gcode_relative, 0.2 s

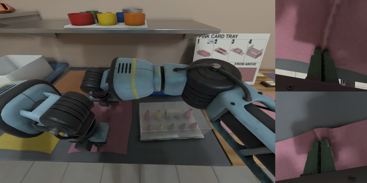R 516 146 16, 35 0 -94, -2 -100 -1, 3. L 323 152 14, 0 0 -100, -1 -100 0, 3. Base. Head 2 44. Camera 215 2 393, 72 2 -70, 3 -100 0

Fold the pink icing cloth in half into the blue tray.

T1 G91 G1 X0.8 Y0.0 Z-0.9 A0.0 B0.0 C0.0 S5.5
T2 G91 G1 X0.0 Y0.0 Z0.0 A0.0 B0.0 C0.0 S4.3
